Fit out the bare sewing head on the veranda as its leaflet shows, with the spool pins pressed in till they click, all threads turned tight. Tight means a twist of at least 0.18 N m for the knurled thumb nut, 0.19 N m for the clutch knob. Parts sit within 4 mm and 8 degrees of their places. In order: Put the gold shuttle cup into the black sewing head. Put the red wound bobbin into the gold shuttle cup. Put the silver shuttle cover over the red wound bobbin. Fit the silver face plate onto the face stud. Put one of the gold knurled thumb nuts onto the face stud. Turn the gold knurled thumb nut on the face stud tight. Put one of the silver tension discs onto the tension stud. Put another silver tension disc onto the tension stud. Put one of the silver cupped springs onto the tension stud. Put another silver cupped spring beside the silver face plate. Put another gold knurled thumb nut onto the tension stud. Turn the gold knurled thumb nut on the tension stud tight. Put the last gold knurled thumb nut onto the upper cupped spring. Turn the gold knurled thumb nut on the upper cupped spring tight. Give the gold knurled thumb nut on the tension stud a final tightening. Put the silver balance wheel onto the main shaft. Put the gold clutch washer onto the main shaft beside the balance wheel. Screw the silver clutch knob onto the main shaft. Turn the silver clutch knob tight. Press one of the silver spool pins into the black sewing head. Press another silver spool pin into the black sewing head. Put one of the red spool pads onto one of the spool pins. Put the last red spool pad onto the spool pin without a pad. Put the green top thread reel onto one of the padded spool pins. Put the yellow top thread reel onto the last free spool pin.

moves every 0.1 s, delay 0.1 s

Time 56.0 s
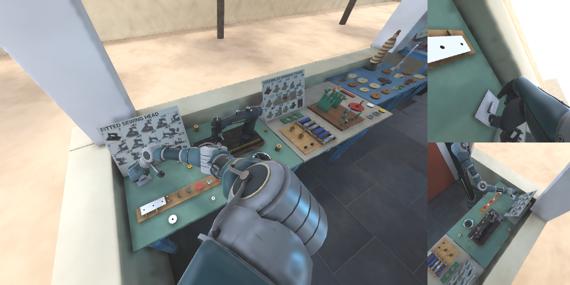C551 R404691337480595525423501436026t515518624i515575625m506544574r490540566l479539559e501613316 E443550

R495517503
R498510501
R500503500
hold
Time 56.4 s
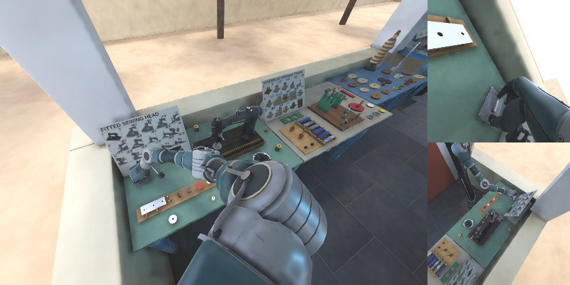C551 R402695338480595525423501436026t515518624i515575625m506544574r490540566l479539559e496614314 E443550

hold
Rt500502500i500498500
Rt500504500i500496500
R501502499500499501500
Rt500504500i500496500
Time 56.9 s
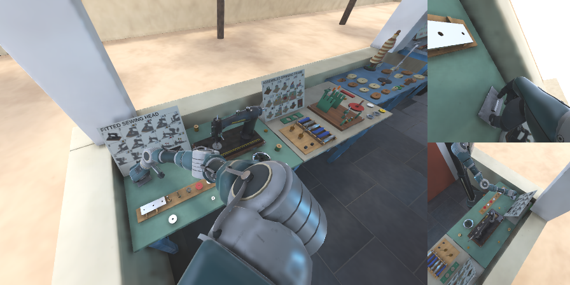C551 R402695339479594525423500436023t514521624i515573625m506544574r490540566l479539559e496614314 E443550

R502502498500500500500t500504500i500496500
Rt501504500i500496500
Rt501504500i500496500
Rt501505500i500496500
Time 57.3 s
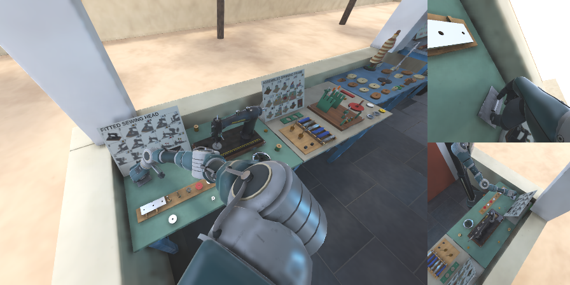C551 R402695339479594525423500436019t514523624i515571625m506544574r490540566l479539559e496614314 E443550

Ri500495500
Rt501505500
Rt502505500i501494500
Rt502500500i501494500
Rt502504499i501495499
Rt501509498i501492498m500500498r500500498l500501499
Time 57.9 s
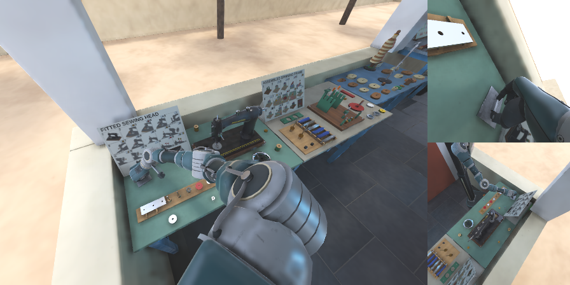C551 R402695339478594525423500436016t514525625i515567626m506544574r490540566l479539559e496614314 E443550

Rt502514497i502489497m500500497r500500497l501500497
R502502498m500500497l501501497
Rt502513497i502488497m500500497r500500497
Rm500500497r500500497l501500498
R502500498m500500497l500500498
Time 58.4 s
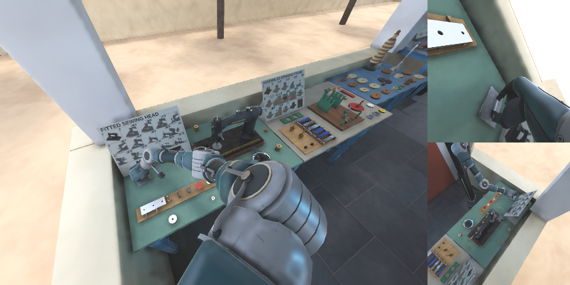C551 R402695339479594525423500436014t514527624i515567626m506544571r490540563l479540556e496614314 E443550

R503491499m500500497r500500497l500500498
R504480501500502499500
R510471507500507500500t501509498i501491498m500500497r500501497l500501498
R518469513500512499500t500506499i500494499
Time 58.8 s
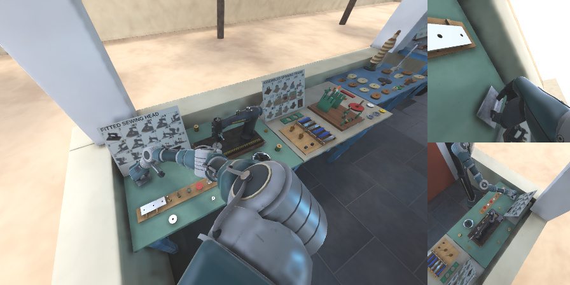C551 R403690339480595525422500438013t515527624i515567626m506544567r490540559l479540554e503613317 E443550

R528472521500519499500t501507498i501493498r500501499
R533476527499524499500t501509498i501491498r499501500
R538483530499527499500t501510498m500501499r499501499l500501499
R539486531499528499500t500511497i501489497
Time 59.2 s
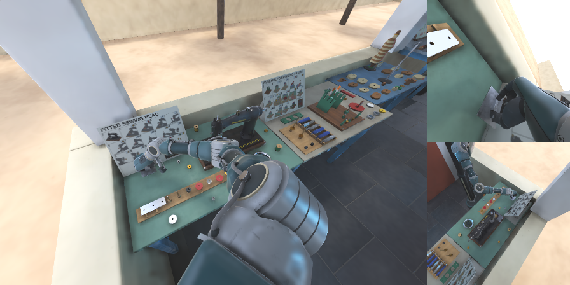C551 R413681348488595529409501458014t515526624i515567626m506544565r490541558l479541552e515610323 E443550

R542489528500529499500t501512497i502488497m500501499r500501499
R544492526500529499500i502487497m500500499r500501499
R546494523500529500500t501512497
R547496522500529500500m500500499l500500499
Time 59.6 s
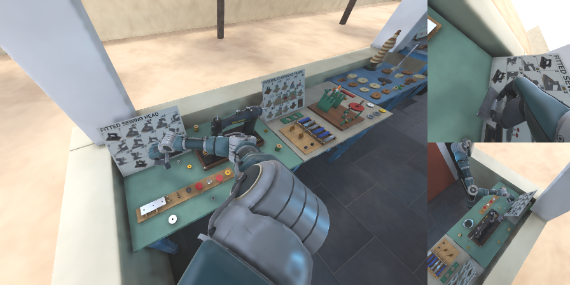C551 R431677360502595531400502498014t515527624i515567626m506545564r490542557l478542552e530608325 E443550

R549498520501528500500
R550500518501528499500
R551501516501528499500
R551501515501528500500
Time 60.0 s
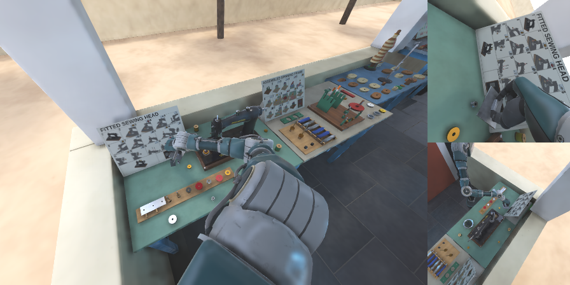C551 R454676371515595527409502542014t514527624i515567626m506545563r490543556l478542551e546608321 E443550

R552502515501528500500
R552504514501528500500
R551505514501527499500
R548506513500526499500
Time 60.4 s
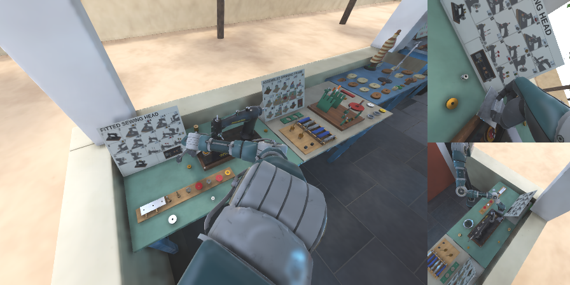C551 R473677377523595521430501571014t515527624i515567626m506545563r490543556l478542551e553609317 E443550

R537508510500520500500
R524509505500513500500
R512506501501506499500
hold
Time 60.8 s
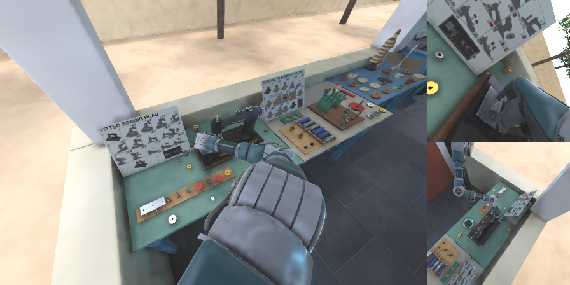C551 R489680381529595514453501588014t514527624i515567626m506545563r490543556l478542551e557610314 E443550

hold
R500499499500500500500
hold
R500502500503500500500
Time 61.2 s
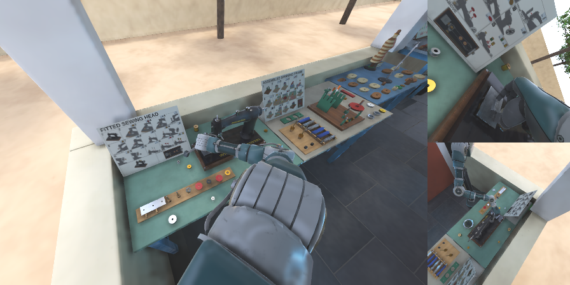C551 R490681381530595514454501589014t515527624i515567626m506545563r490543556l478542551e557610314 E443550

R500505500506499501500
R500505497505499501500
R500501495
R499499495
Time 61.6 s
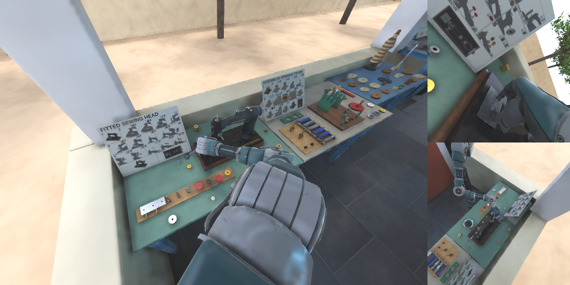C551 R490683381528594519454496589014t515527624i515567626m506545563r490543556l478542551e557612312 E443550

R499499495
R499501497498500499500
R499502498496500498500
R500502499495500501500
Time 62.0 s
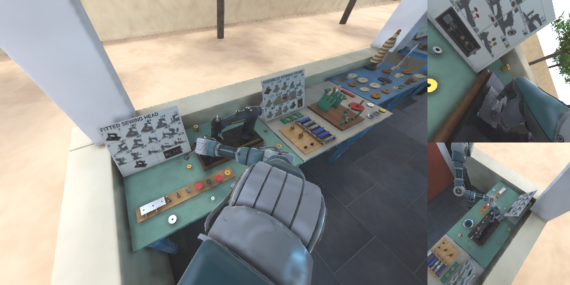C551 R490683381529594518454497589014t514528624i515568626m506545563r490543556l478542551e557612311 E443550

R501502499496500504500
R501501499
R501500499
hold
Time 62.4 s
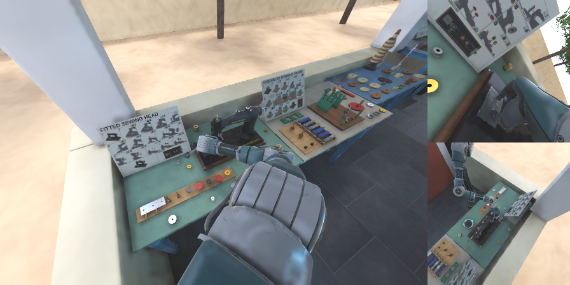C551 R490684381527595514454500589014t514528624i515567626m506545563r490543556l478542551e557611312 E443550

hold
R500499499t500506499i501493498
Rt499500500i500499500
R500498499t500499500i500501500
Rt500499500i500502500e501496503
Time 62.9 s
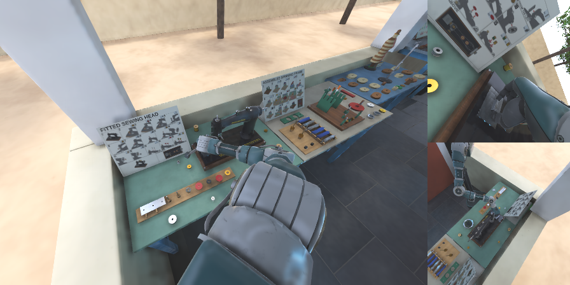C551 R490684381527595514454500589016t514526624i515569626m506545563r490543556l478542551e557611312 E443550

Rt500498500i500502500
R500498499t500498500i500503500
R500492499t501492500i500507500m500499504r500499502l501499503
R497485499500501501500t501494500i500505500m500499506r500498506
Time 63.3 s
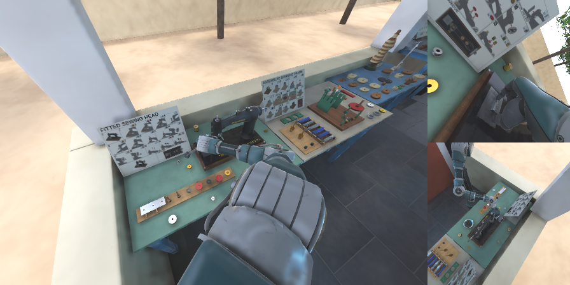C551 R490684381527595514454500589019t514524624i515571626m506545563r490543556l478542551e557611313 E443550

R486485497500503501500m500500506r500499505l501498506
R472490495499505500500m500500506
R456496494499507500500m500500505r500500502l500500503
R447500493499509501500m500499504r500500502l500500502
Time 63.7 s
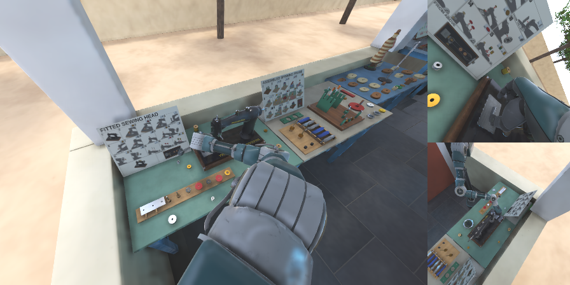C551 R479679380527596511460500591026t514519624i515576626m506544572r490541562l479539557e549614314 E443550

R443502490499511502500m500500502r500500502l500500502
R445501488499512502500i500500499m500500501r500500502
R456501483499514503500m500500501r500500502
R471501479500516505500l501500501
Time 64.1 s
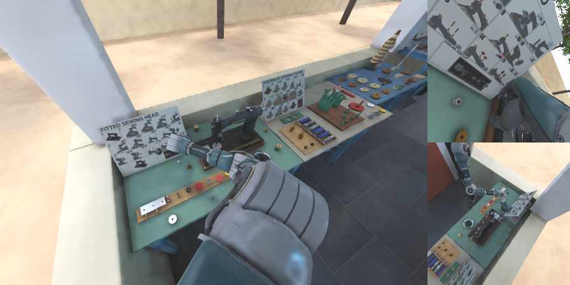C551 R459680376526596506473501596026t514518624i515575625m506544574r490541564l478539559e531620312 E443550

R489500474500518507500r500499501
R503498469501520509500r500499501
R517497462501522511500e518514478
R524497455501524511500e526515473
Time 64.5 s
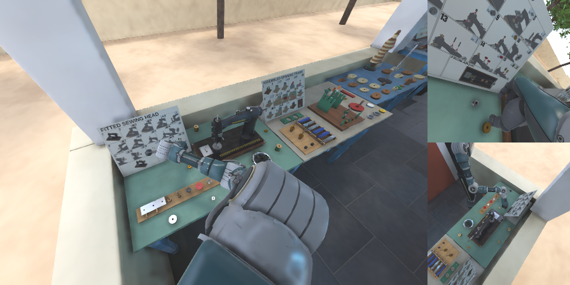C551 R455679364515599500500499600026t514518624i515576625m506543574r490540566l479539560e523626305 E443550

R520497453501521510500
R509497454501517508500
R498497462500510505500
R492498472500505502500
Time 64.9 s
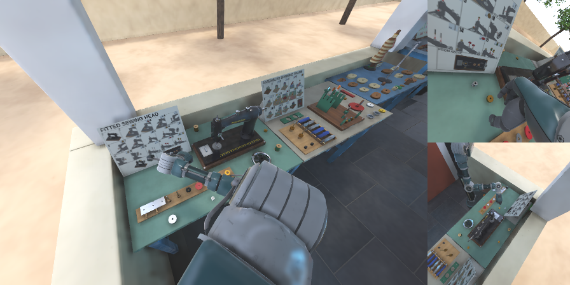C551 R461678346501600500528500596026t514518624i515576625m506543574r490540566l479539560e531632294 E443550

R493499485
hold
hold
hold
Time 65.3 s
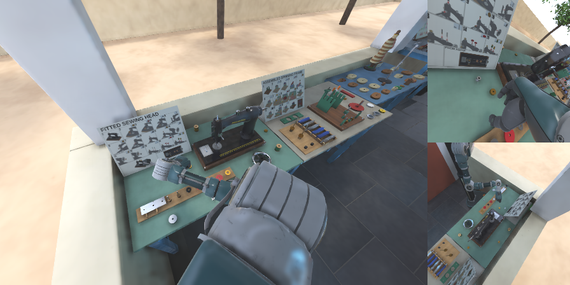C551 R459678341501600499530500595026t514518624i515576625m506543574r490540566l479539560e530634289 E443550

hold
Rt500497500i501504501m500500504
Rt500487502i503512502m499502521
Rt500477501i504522501m498523542
Rt501474498i506521499m500555544
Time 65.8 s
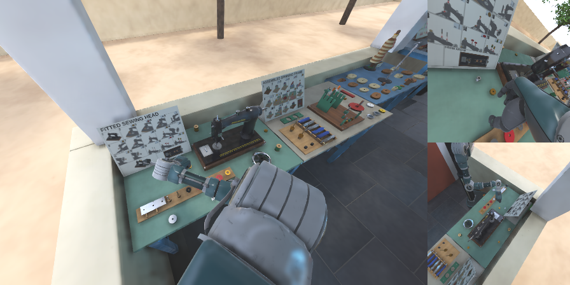C551 R459678341501600499530500595038t514510626i517584627m506543588r490540566l479539560e530634290 E443550

Rt501482497i506517497m501553528
Rm502536509
Rm501517500
hold
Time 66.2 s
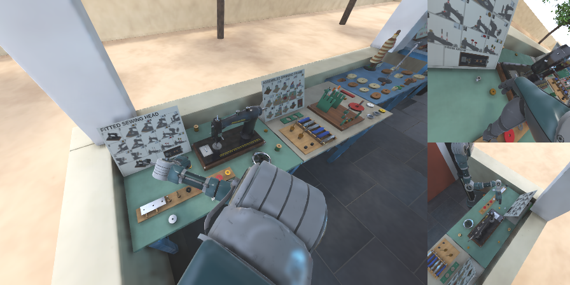C551 R459678341501600499530500595096t515489623i523604625m506598626r490540566l479539560e530634290 E443550

R499500497t500502501i501494501m500498499
R494501491t500508501i501488501m500489499
R487501482500498500500t500513501i500485501m500488500
R478499474500493500500t500513501i500488500m500488500
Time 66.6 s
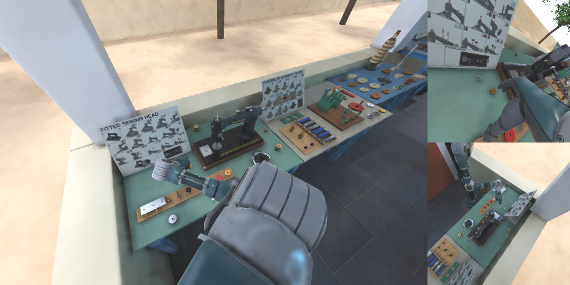C551 R457678339501600499530500595089t515492624i524596625m506597625r490540566l479539560e528634288 E443550

R471497468500488500500i500488500m500488500e490501496
R469494466500482500500i500495500m500489500
R471493466500477500500t500503498i500495500m500495500
R472495464500475500500t500508499m500497500
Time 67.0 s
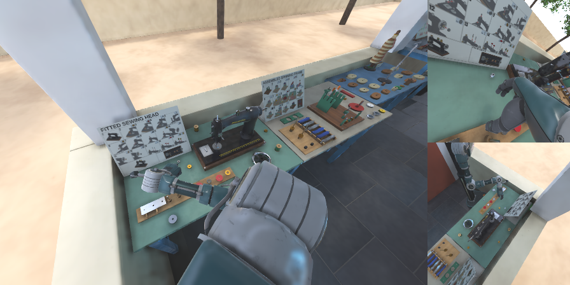C551 R447677328501600499514500599065t515504625i524584625m506584625r490540566l479539560e525635287 E443550

R471498461500474500500t500502500i500497500m500498500
R471501458500474501500t500512500i499492500m500492499r500500498l500500498e497500501
R473505459499475501500t500503500i500499500m500500501r500500501l500499500
R479511466499479500500t500509500i500497500m500497500r500500499l500500499
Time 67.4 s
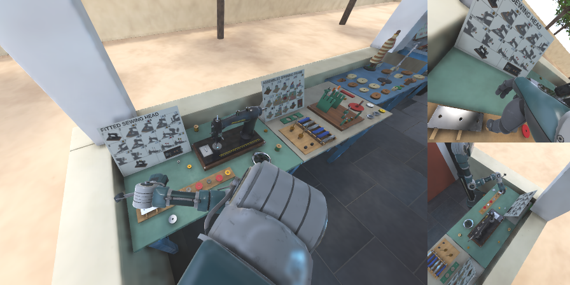C551 R434676311501600500473500596050t515512625i523578625m506578625r490540565l479539559e524635287 E443550

R484517475500485500500t500499500i500504500m500504501r500500501l500500501
R491520485500491501500t500498500i500503500
R496518492500495501500m500503500
R499511496
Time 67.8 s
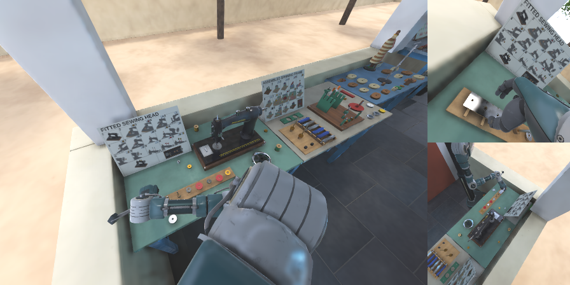C551 R428682302501600500455500589051t515514625i523580626m506580626r490540566l479539559e523635286 E443550

R500504498
hold
hold
R498508498
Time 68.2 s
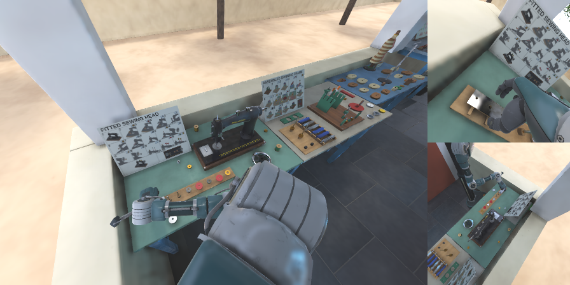C551 R428685301501600500454500589054t515512625i523581625m506581625r490540566l478539559e523636285 E443550

R495517497
R494521496500500499500
R495518497
R497511498
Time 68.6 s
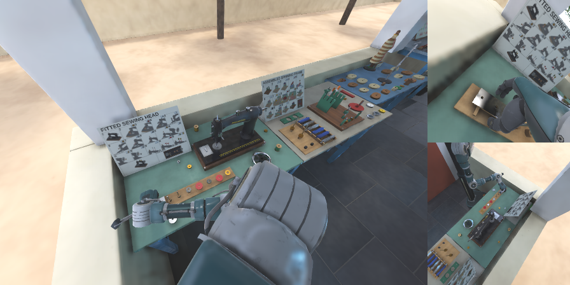C551 R426692300501600500454501589054t515512625i523581625m506581625r490540566l479539559e521636283 E443550

hold
hold
R501499499
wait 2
Rt500506500i500495500m500495500
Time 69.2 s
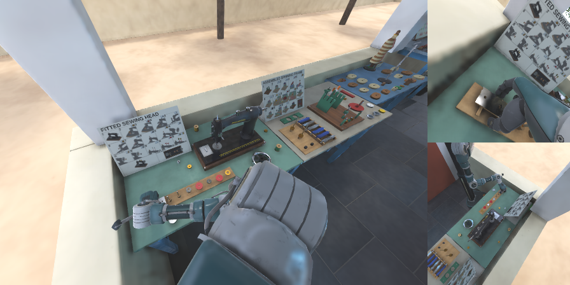C551 R425694300501600500454501589054t515512625i523581625m506581625r490540566l479539559e520636283 E443550

hold
Ri500495500m500495500
Rt500505500i500495500m500495500
Ri500495500m500495500
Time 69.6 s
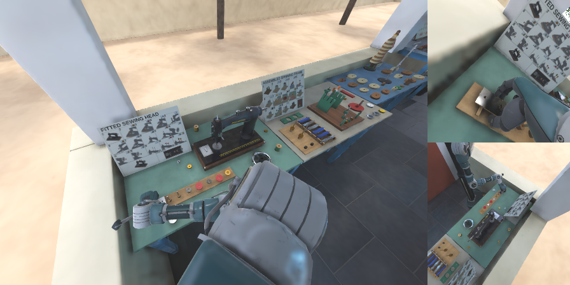C551 R425694300501600500454501589043t515518625i523576626m506576625r490540566l479539559e520636283 E443550

Rt500504500i500495500m500495500
Rt500504499i500498499m500498499
Rt501515497i499494499m500494498r500500498l500500498
Rt502524494i499490498m500490497r500500497l501500497
